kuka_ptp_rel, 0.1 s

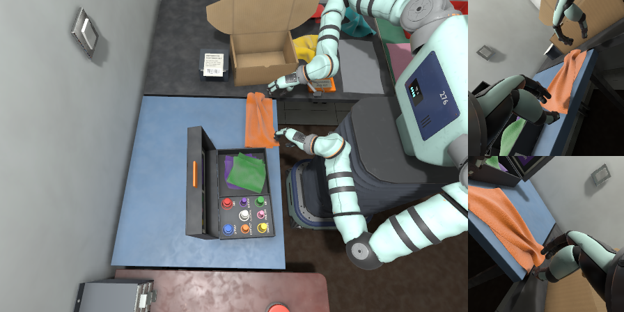R joints 40 65 -67 133 32 -93 109, 415 -221 64, 21 -13 -97, 98 6 20, 29, tips 13 19 104, 18 60 105, 3 60 105. L joints 45 33 -72 119 18 -75 85, 403 -23 52, 28 -17 -94, -78 53 -33, 28, tips 13 -19 105, 18 -60 105, 3 -60 105. Torso joints 265. Base. Camera 601 379 870, -2 -39 -92, -100 1 2

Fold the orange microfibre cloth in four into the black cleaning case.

R: PTP_REL {A1 2.03, A2 2.57, A3 0.47, A4 0.28, A5 2.40, A6 5.30, A7 -4.61}
R: GRIP(28.7)
L: PTP_REL {A1 2.75, A2 1.59, A3 -0.01, A4 0.42, A5 4.70, A6 2.02, A7 -2.89}
L: GRIP(28.7)
